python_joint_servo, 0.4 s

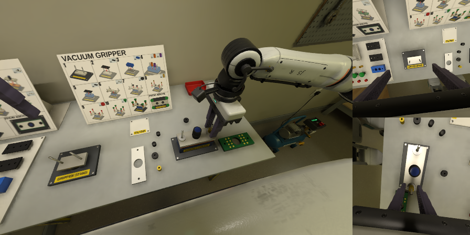R joints 87 55 -80 129 -87 97 -16, 346 -202 917, 0 0 -100, 100 0 0, 34. L joints 126 63 -99 103 112 -109 43, 401 331 1083, 0 0 -100, 0 -100 0, 128. Torso joints 323. Base. Head -14 51. Camera 144 -19 1286, 61 -15 -78, -24 -97 0
right.servo_j([1.513, 0.953, -1.398, 2.246, -1.519, 1.693, -0.272])
right.gripper.move(0.034)
left.servo_j([2.202, 1.095, -1.728, 1.798, 1.951, -1.897, 0.743])
left.gripper.move(0.128)
torso.move(0.323)
base.move(0.000, 0.000, 0.000)
head.move(-0.247, 0.890)

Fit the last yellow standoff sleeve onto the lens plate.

right.servo_j([1.535, 0.949, -1.378, 2.241, -1.485, 1.716, -0.269])
head.move(-0.247, 0.887)
